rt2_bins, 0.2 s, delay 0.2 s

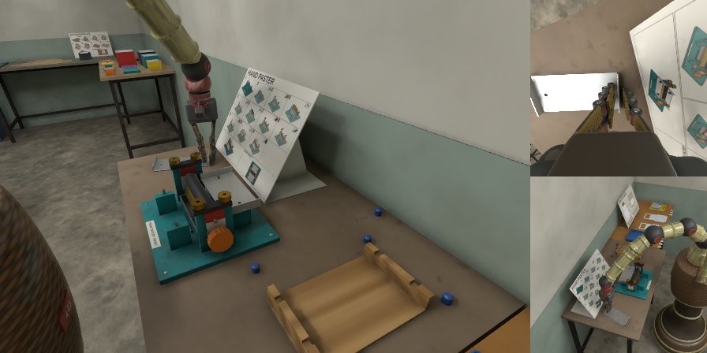R 525 524 24, 1 0 -100, 98 -20 1, 16. Base. Camera 388 -384 433, 30 82 -49, 93 -36 -3

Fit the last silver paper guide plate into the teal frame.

0 128 128 128 128 128 128 255 128 128 128
